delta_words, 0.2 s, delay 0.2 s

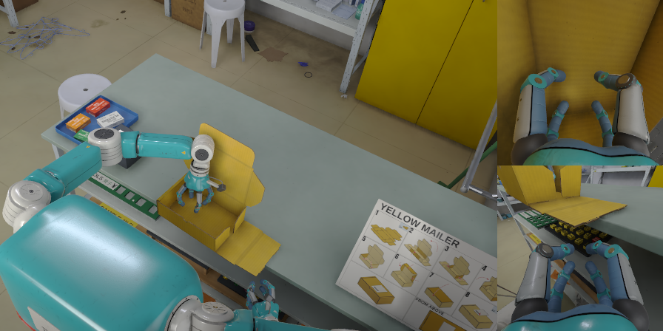R 142 1315 710, -21 18 96, 72 70 3, 28, tips 0 -21 123, 21 0 123, 0 21 123, -21 0 123. L -72 1251 973, -11 97 -22, 29 -18 -94, 58, tips 0 36 123, 36 0 123, 0 -36 123, -36 0 123. Base. Camera 2072, 6 73 68, 100 -9 0

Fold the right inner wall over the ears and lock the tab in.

R left 4 away 22 tipaway 0 open 1t500500500i500500500m500500500r500500500 L left 4 down 20 away 1 tipnear 1 tipleft 1 open 26t500500500i513500503m500475502r501500500 B500500500
